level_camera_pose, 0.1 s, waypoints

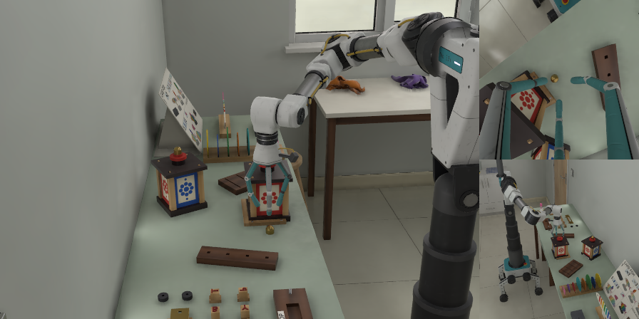R 63 771 1421, 1 100 0, -87 1 -50, 57, tips 0 -35 199, 30 17 199, -30 17 199. Base. Camera 872, -1 40 92, 100 3 0
R516693605501600500413501450057t500500500i500500500m500500500 B500500500

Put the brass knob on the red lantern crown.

R517702608500600500416500446057
